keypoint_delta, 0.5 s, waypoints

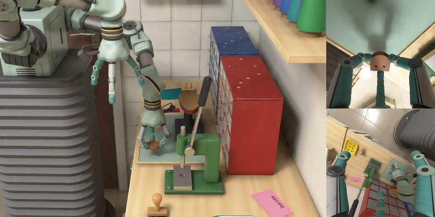R -142 488 1096, 0 100 0, 3 0 100, 142, tips 0 -82 147, 71 41 147, -71 41 147. L -43 805 1294, 0 100 0, 93 0 -36, 43, tips 0 28 146, 26 -15 146, -26 -15 146. Base. Camera 868, 0 46 89, 100 1 0

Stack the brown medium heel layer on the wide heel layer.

R500500500 L510340515489500524510500479t500489496i486509494m515509494 B500500500
